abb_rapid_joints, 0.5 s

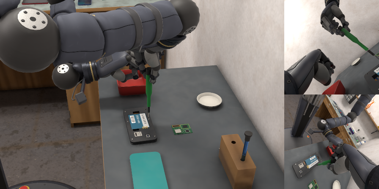R joints 54 32 -71 82 100 -77 -96, 470 -90 1023, 8 11 -99, -67 74 3, 3, tips 16 34 124, 16 59 125, 6 45 63, -10 43 56, -22 42 50. L joints 18 9 -86 73 -75 -95 104, 456 31 962, 82 31 -49, -51 -1 -86, 0, tips 21 -44 80, 18 -48 125, 6 -43 74, -10 -40 67, -22 -39 60. Torso joints 920. Base. Camera 509 -868 1489, -6 83 -56, 100 7 -1
T_ROB_R: MoveAbsJ [53.9,32.4,-70.5,81.6,99.8,-77.3,-96.0], vmax, fine, tool0;
T_ROB_R: g_MoveTo 2.6;
T_ROB_R: Set_thumb [15.5,34.4,124.1];
T_ROB_R: Set_index [15.7,59.0,125.1];
T_ROB_R: Set_middle [6.4,45.1,63.0];
T_ROB_R: Set_ring [-10.3,43.0,55.9];
T_ROB_R: Set_little [-22.1,42.1,50.4];
T_ROB_L: MoveAbsJ [18.2,8.7,-86.3,73.2,-75.2,-95.3,103.9], vmax, fine, tool0;
T_ROB_L: g_MoveTo 0.0;
T_ROB_L: Set_thumb [20.9,-44.3,80.4];
T_ROB_L: Set_index [17.6,-47.9,124.6];
T_ROB_L: Set_middle [6.0,-43.4,74.3];
T_ROB_L: Set_ring [-10.1,-39.8,66.6];
T_ROB_L: Set_little [-22.3,-38.7,59.9];
Set_torso [920.4];
Set_base [0.0,0.0,0.0];

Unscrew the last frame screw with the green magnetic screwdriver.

T_ROB_R: MoveAbsJ [39.7,43.2,-63.3,106.4,62.5,-50.1,-27.1], vmax, fine, tool0;
T_ROB_R: g_MoveTo 0.0;
T_ROB_R: Set_thumb [18.4,52.5,117.7];
T_ROB_R: Set_index [18.6,41.2,118.1];
T_ROB_R: Set_middle [6.3,45.1,63.0];
T_ROB_R: Set_ring [-10.6,42.4,55.6];
T_ROB_R: Set_little [-21.7,42.2,50.4];
T_ROB_L: MoveAbsJ [18.2,8.7,-86.3,73.3,-75.2,-95.4,103.9], vmax, fine, tool0;
T_ROB_L: Set_thumb [21.0,-44.0,79.8];
T_ROB_L: Set_index [17.2,-47.6,124.3];
T_ROB_L: Set_middle [6.0,-43.2,74.8];
T_ROB_L: Set_ring [-10.1,-39.9,66.5];
T_ROB_L: Set_little [-22.1,-38.9,60.0];
Set_base [0.2,-0.1,0.0];
